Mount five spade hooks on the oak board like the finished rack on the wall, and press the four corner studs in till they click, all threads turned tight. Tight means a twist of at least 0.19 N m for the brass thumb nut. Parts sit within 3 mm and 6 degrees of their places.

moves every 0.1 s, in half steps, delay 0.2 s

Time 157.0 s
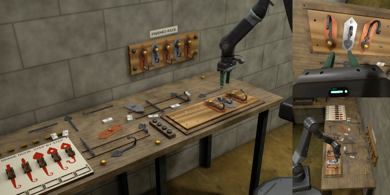C525 R596668638495600499431496428042e636533601

R491500632504458509500
R492500630506458510500
R492500630506458510500
R490500629506458510500
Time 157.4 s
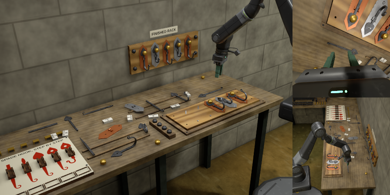C525 R593667667488599498457493410042e636540618

R489502631508458511500
R489508628508458511500
R486520625509458509500
R483534618509460509500
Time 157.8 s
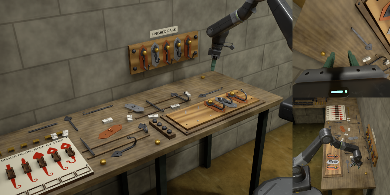C525 R591668696481598497488494401042e636551634

R481550588507470508500
R481558551506480506500
R484548521
R489532503504498502500
